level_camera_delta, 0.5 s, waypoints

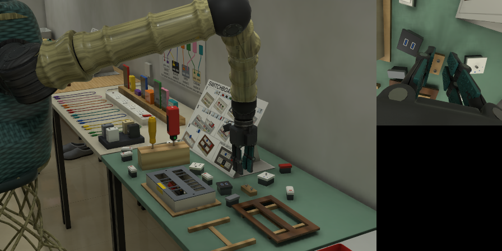R 174 705 1618, 0 100 0, 89 0 45, 26. Base. Camera 789, -1 32 95, 100 2 0

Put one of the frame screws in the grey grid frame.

R504517501501500499500 B500500500
